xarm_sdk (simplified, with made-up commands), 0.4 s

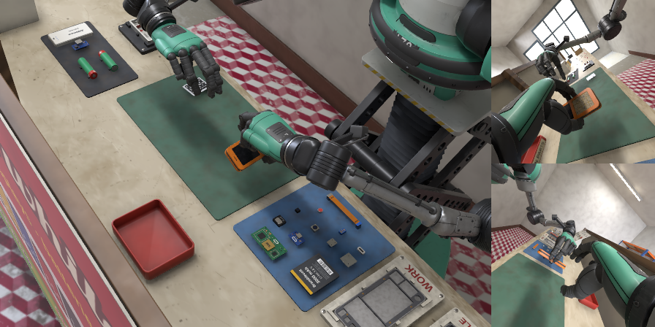R 468 -171 148, 0 59 -80, 0 80 59, 61, tips 15 9 125, 23 84 125, 7 85 125, -10 40 66, -22 39 60. L 434 -43 90, -1 -48 -88, -6 88 -47, 44, tips 15 -17 124, 23 -76 126, 6 -76 125, -10 -43 56, -22 -42 51. Base. Camera 927 532 886, -42 -51 -75, -81 59 5
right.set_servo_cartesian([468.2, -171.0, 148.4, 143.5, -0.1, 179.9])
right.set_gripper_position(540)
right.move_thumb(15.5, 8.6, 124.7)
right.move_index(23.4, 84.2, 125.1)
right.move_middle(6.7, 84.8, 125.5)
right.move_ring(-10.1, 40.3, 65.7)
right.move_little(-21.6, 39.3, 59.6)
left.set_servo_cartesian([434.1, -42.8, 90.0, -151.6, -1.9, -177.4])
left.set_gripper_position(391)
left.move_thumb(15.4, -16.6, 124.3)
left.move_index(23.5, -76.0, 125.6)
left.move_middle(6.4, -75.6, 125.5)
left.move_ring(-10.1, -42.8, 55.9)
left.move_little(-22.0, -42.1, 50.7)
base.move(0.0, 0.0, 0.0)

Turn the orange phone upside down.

right.set_servo_cartesian([458.6, -214.6, 128.4, 160.2, -0.2, 179.8])
right.set_gripper_position(544)
right.move_thumb(15.5, 8.7, 124.7)
right.move_index(23.3, 83.5, 125.1)
right.move_middle(6.6, 85.0, 125.5)
right.move_ring(-10.1, 40.4, 65.9)
right.move_little(-21.0, 39.5, 58.6)
left.set_servo_cartesian([427.6, -61.0, 55.3, -169.1, -1.4, -176.7])
left.set_gripper_position(262)
left.move_thumb(15.5, -34.6, 121.3)
left.move_index(22.6, -67.6, 124.5)
left.move_middle(6.2, -66.4, 123.2)
left.move_ring(-10.2, -43.0, 55.8)
left.move_little(-21.6, -42.1, 50.6)
